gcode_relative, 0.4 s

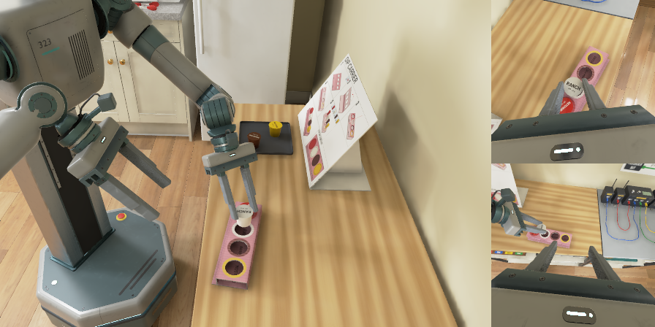R 600 -258 294, 60 24 -77, 37 -93 0, 80. L 685 -45 97, 46 -31 -83, -57 -82 -1, 46. Base. Camera 990 -669 834, -34 69 -64, 89 45 2

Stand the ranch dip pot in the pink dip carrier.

T1 G91 G1 X-0.1 Y0.5 Z0.2
T2 G91 G1 X0.0 Y-0.6 Z-0.6 A0.0 B0.0 C0.0 S43.4
